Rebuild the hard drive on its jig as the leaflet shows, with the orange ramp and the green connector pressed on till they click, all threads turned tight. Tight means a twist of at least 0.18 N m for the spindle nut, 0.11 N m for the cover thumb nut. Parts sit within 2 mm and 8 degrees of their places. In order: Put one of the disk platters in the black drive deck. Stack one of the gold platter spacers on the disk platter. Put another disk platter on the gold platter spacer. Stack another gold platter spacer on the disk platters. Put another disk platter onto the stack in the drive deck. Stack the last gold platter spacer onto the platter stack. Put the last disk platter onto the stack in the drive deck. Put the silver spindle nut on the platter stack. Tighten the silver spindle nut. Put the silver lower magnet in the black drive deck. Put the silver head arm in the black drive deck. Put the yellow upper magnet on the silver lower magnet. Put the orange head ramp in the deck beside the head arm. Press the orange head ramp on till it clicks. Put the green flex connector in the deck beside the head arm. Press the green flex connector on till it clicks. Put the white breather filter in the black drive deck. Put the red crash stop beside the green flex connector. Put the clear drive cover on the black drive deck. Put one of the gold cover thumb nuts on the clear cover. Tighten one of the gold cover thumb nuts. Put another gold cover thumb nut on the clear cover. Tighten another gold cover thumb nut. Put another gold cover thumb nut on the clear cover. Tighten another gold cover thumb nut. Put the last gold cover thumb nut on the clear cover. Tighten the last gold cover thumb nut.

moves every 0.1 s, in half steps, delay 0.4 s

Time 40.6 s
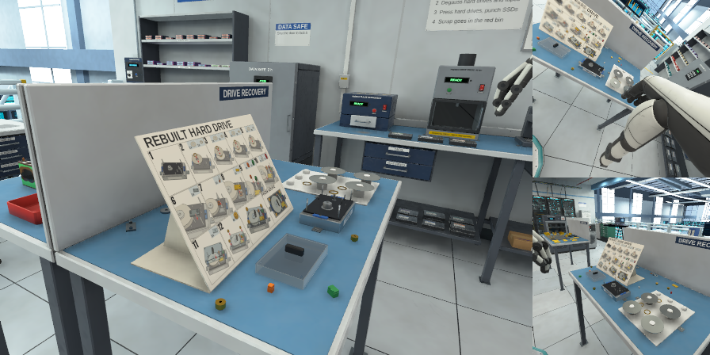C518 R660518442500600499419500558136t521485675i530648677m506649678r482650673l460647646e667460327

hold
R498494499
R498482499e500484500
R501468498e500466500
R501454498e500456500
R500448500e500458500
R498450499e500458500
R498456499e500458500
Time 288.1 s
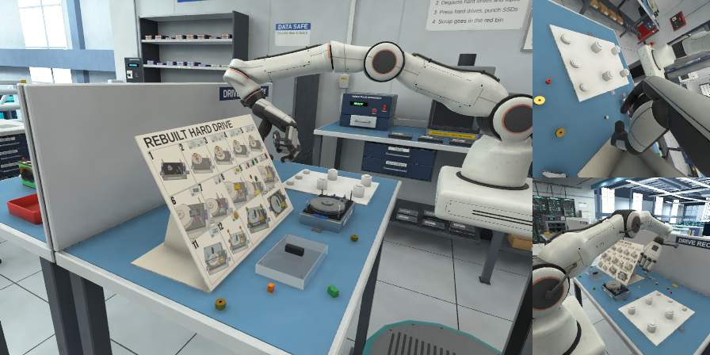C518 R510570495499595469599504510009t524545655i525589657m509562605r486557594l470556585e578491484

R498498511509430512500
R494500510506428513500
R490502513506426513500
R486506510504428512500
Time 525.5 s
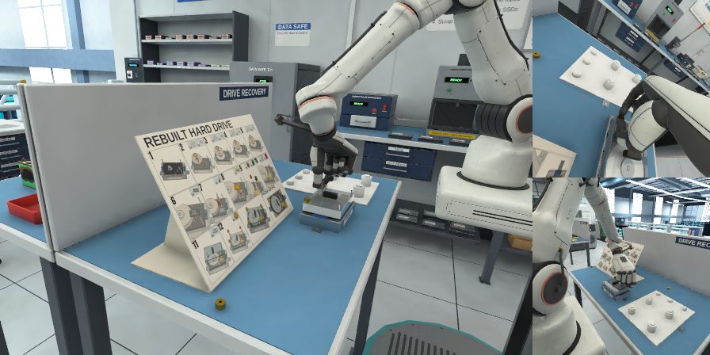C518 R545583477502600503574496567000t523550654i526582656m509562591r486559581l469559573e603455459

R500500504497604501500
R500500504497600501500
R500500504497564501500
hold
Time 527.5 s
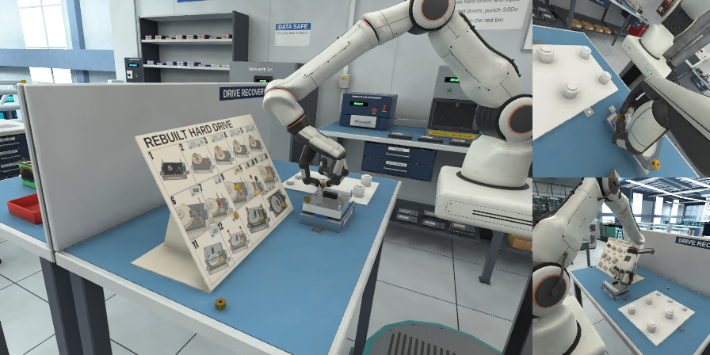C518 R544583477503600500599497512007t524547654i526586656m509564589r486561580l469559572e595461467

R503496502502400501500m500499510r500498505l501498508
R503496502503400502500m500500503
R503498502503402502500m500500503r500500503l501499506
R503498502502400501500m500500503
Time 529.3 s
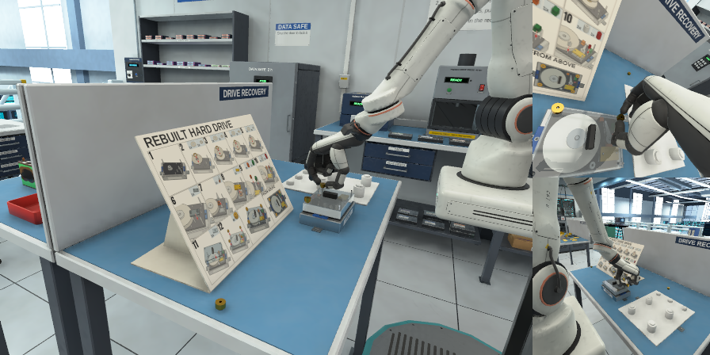C518 R545583478498600502436497577007t524546654i525588656m508562605r486557594l469556585e634438462

Rt502513494i503487493m500500495r500500496l500500496
Rt503519491i504482490r500500496l501500496
Rm500500495r500500496l501501496
R500498500500524500500t502518492i502483491m500500496r500500496l501501496
R498498499502566501500m501500496r500500496
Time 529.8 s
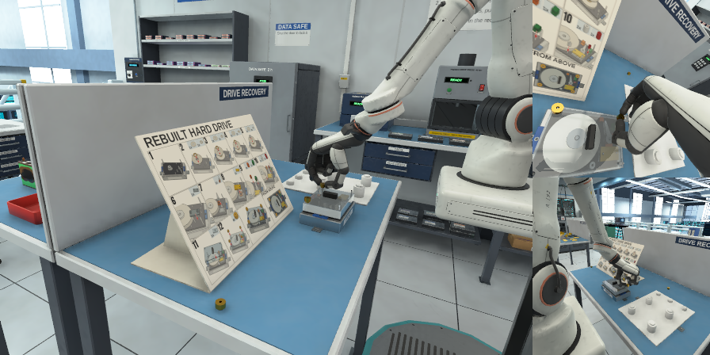C518 R545583478498600502436497577002t524549654i525584656m509562604r486557593l470556584e634438462

R498498499500596500500t503519491m501500496r500501496l500501497
R499500497498604499500t505519490m500500496r500501496l500501497
R498500496499608497500m500500496r499501496l500501497
R497500498499608497500m500501496r499501496l500501497
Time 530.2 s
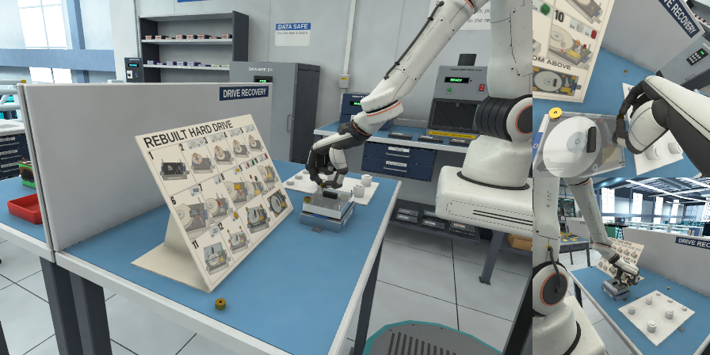C518 R545583478498600502448497585000t523550654i526582655m509562597r486557587l470557578e633438462

R497500498498606499500
R497502501498606499500
R496502502498606499500m500501498r500502499l500501499
R496502502498604499500
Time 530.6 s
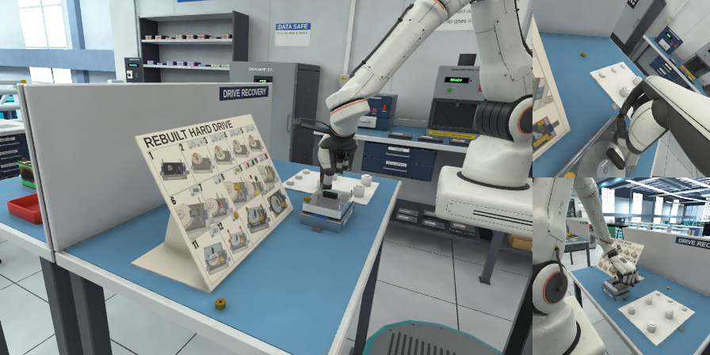C518 R545582477501600504523496597000t523550654i526582656m509562592r486558582l470558574e617445457

R496502502497606501500
R498502503497606501500r499502499
R497502505497606501500
R499500506497606501500
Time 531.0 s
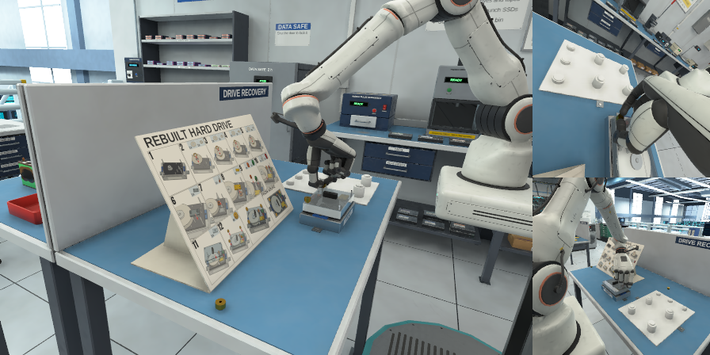C518 R545583477504600503591496542001t523550654i526582656m509564589r486560580l469559572e598459462

R500500504496582502500
R501500506498540503500
hold
hold
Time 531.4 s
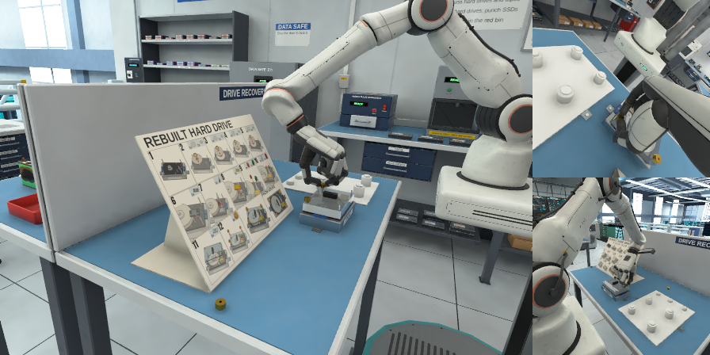C518 R544583476505600500593496464001t523551654i526582655m509564589r485561579l469560572e594463473

hold
hold
R502500504500496500500t503510495i502492496
R502500504500490500500t500499500i500499500
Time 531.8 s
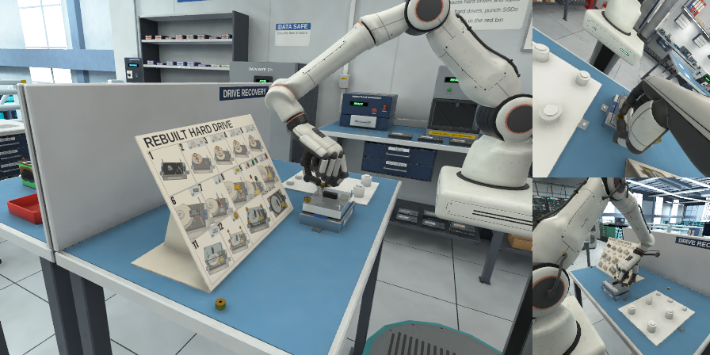C518 R544583476503600499586496448001t523551654i526582655m509564589r485561579l469560572e595462476

R502500504500480500500i500501500
R503500502500464500500t500498500i500501500
R503500502500438500500t500498500i500501500
R504500500500414500500t500497500i500502500
R504500500500402500500i500501499
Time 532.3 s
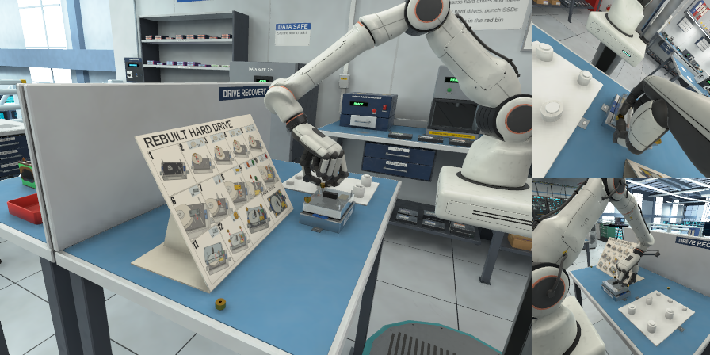C518 R544583476504600499589496455003t523549654i525584656m509564589r485561579l469560572e595462475

R504498500502400501500
R504498500502400501500m500499503r500499502l500499502
R506496501503400499500
R506498501504400500500r501499502
